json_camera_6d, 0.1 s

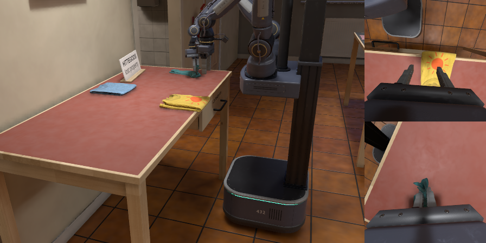R 83 -314 2061, 8 98 20, -96 13 -24, 7. L 114 -246 1626, 2 92 39, -34 37 -86, 60. Base. Camera 1364, -2 -92 -38
{"right": {"position": [0.083, -0.314, 2.061], "rotation": [0.257, 0.171, -0.951, -0.963, 0.127, -0.237], "gripper": 0.007}, "left": {"position": [0.114, -0.246, 1.626], "rotation": [0.941, 0.115, -0.319, -0.338, 0.373, -0.864], "gripper": 0.060}, "base": [0.000, 0.000, 0.000]}

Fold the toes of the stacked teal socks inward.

{"right": {"position": [0.081, -0.320, 2.069], "rotation": [0.265, 0.044, -0.963, -0.957, 0.131, -0.258], "gripper": 0.007}, "left": {"position": [0.114, -0.246, 1.626], "rotation": [0.941, 0.115, -0.319, -0.338, 0.373, -0.864], "gripper": 0.060}, "base": [0.000, 0.000, 0.000]}
